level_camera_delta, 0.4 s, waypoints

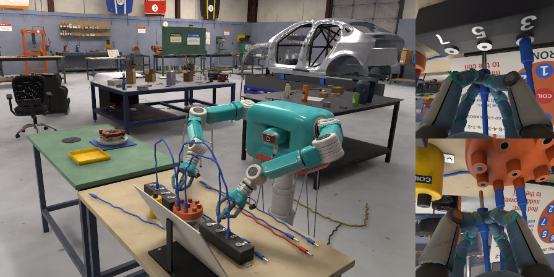R -114 650 1451, -36 73 -58, 25 -53 -81, 6, tips 0 -6 119, 5 0 120, 0 14 121, -17 0 122. L 70 683 1265, -63 74 -25, 74 48 -46, 6, tips 0 3 119, 6 0 120, 0 -16 122, -15 0 122. Base. Camera 803, 1 28 96, 100 -2 0

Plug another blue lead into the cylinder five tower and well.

R500511497497500495494t500512492i479500483m494480488r528496481 L499509499500500499494t500489492i478500483m499525484r525500484 B500500500
